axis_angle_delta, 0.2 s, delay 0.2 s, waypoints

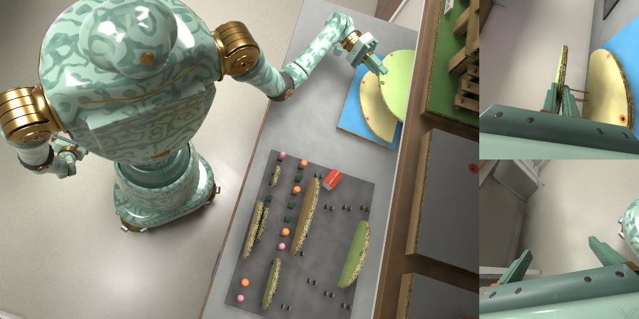R -215 -260 490, -81 25 -53, 53 71 -47, 110. L 188 725 979, 98 22 -1, -1 0 -100, 11. Base. Camera 558 -64 1945, -27 24 -93, 42 90 11

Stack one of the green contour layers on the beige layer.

right position: 0.0 0.0 0.0
left position: 0.0 0.0 -1.5; rotation: 0.23 -0.55 0.80 0.1; gripper: 0.9
base: 0.0 0.0 -0.1
